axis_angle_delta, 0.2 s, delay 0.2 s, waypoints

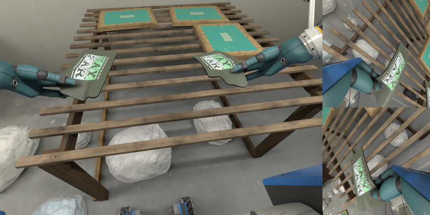R 418 -243 292, 1 97 -25, 35 -23 -91, 0, tips 15 39 124, 22 53 125, 4 52 124. L 420 153 296, 1 -97 -24, -39 -23 89, 0, tips 15 -39 124, 21 -51 126, 4 -53 125. Base. Head -8 50. Camera 128 -11 531, 63 -9 -77, -14 -99 0

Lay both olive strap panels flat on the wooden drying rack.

right position: 4.4 2.4 -6.0; rotation: 0.16 0.97 0.18 0.2; thumb: -0.1 1.0 -0.4; index: -0.1 -0.6 -0.3; middle: 0.0 -0.4 -0.2
left position: 4.2 1.4 -6.0; rotation: -0.25 0.24 -0.94 0.5; thumb: 0.2 -1.3 -0.4; index: -0.1 1.0 -0.4; middle: -0.1 0.4 -0.2
base: 0.0 0.0 0.0
head: -0.4 -0.1
